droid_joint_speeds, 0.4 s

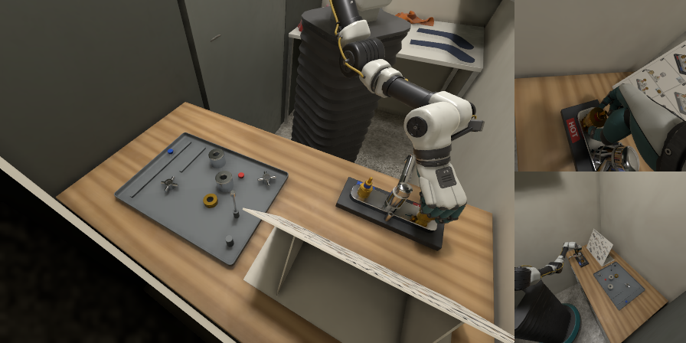R joints 43 0 53 0 -58 12, 674 -221 78, 2 12 -99, 99 -16 0, 26, tips 17 18 124, 14 73 125, 6 45 69, -10 42 61, -22 41 56. Torso joints 448. Base. Camera 804 -705 589, -61 20 -76, 36 93 -4

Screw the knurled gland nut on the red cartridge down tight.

[0.00, 0.00, 0.00, 0.00, 0.00, 0.00, 0.77, -0.057, 0.017, 0.001, 0.051, -0.018, 0.000, 0.000, 0.000, 0.000, 0.000, 0.000, 0.000, 0.000, 0.000, 0.000, 0.000, 0.000, 0.000, 0.000]
